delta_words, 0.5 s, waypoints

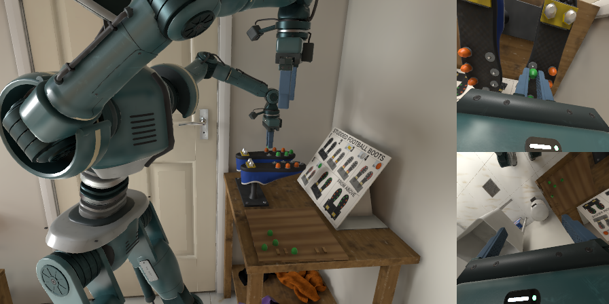R 128 96 656, 0 100 0, 28 0 96, 110. L 186 383 1255, 1 100 0, -11 0 99, 16. Base. Camera 583, 1 32 95, 100 -2 0

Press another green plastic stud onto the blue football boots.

R right 0 L right 1 down 26 close 16 B500500500
